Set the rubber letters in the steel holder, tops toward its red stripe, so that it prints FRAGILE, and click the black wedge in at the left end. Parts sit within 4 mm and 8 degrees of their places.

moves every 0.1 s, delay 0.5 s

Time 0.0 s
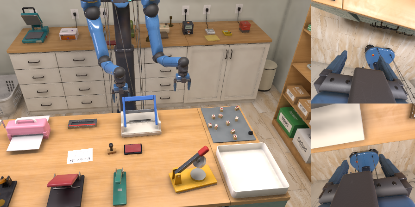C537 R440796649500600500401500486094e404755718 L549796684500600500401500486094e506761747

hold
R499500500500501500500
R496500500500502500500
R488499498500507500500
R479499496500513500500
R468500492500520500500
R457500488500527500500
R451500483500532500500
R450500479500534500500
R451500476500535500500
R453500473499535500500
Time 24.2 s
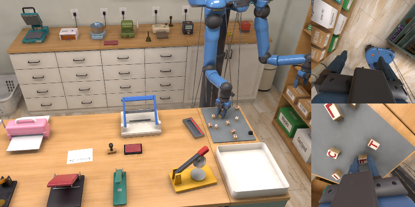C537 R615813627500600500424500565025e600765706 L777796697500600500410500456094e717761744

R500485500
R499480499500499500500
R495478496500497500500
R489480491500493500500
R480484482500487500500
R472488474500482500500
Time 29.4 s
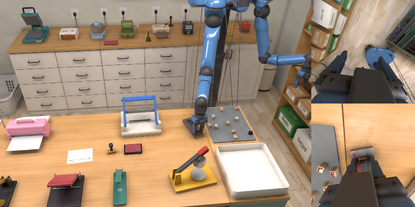C537 R568811584500600500406500465042e587748662 L777796697500600500410500456094e717761744

R530491525
R538496531500499500500
R543499534
R545500536
R546500536
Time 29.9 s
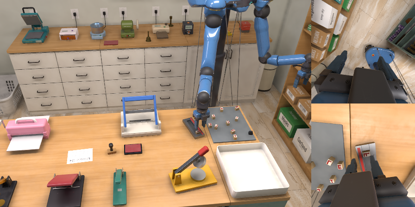C537 R572802587500600500406500465042e588750664 L777796697500600500410500456094e717761744

R545501536
R545501536
R546501536500499499500
R546501537
R546501537
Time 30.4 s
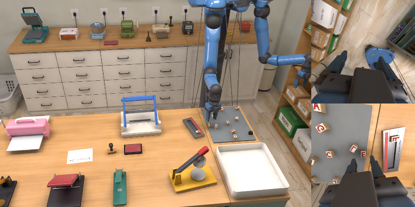C537 R594801604500600499407499464042e597759681 L777796697500600500410500456094e717761744

R546500536
R546500536501499500500
R544501535
R540502532
R535503527
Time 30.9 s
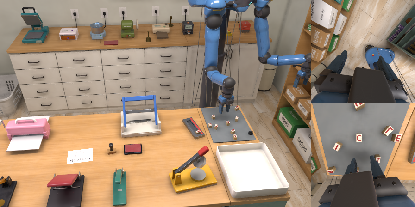C537 R619801624500600499407499463042e602764698 L777796697500600500410500456094e717761744

R525506519
R515508512
R508509506
R503509502
R501507501
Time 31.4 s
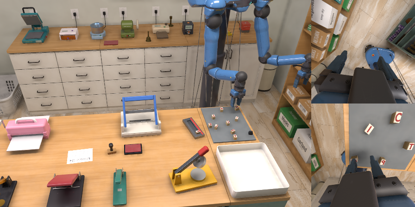C537 R642801642499600499408499462042e602765707 L777796697500600500410500456094e717761744

R500504500
R500502500
hold
hold
hold
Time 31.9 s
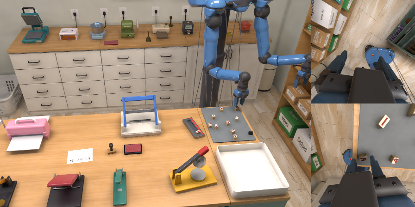C537 R648805647499600500407499462042e602765709 L777796697500600500410500456094e717761744

R500504500500499499500
R500509500
R500514500
R500515501
R500510501
R500505500
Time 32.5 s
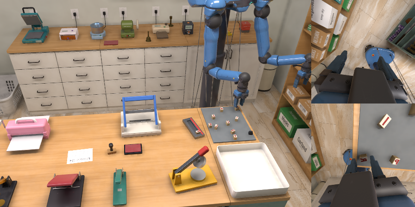C537 R648806647499600500407499462042e602765709 L777796697500600500410500456094e717761744

R500502500
hold
hold
R500500500
R500500500500500500460
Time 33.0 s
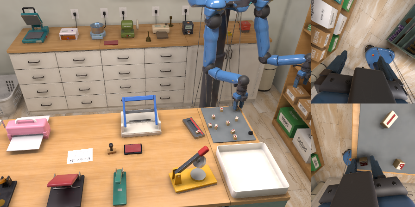C537 R648812647500600500408500461042e601765711 L777796697500600500410500456094e717761744

R500500500500500500460
R500499500500500500460
hold
R500500500500500500464
hold
R500499500
R500496500
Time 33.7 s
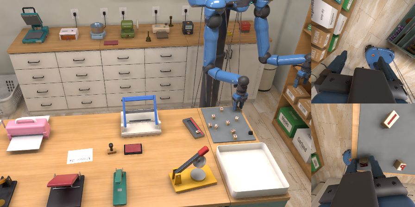C537 R648813647500600500408500461042e601765711 L777796697500600500410500456094e717761744

R500491500
R500485500
R499481500500501500500
R495479497500506500500
R489479492500512500500
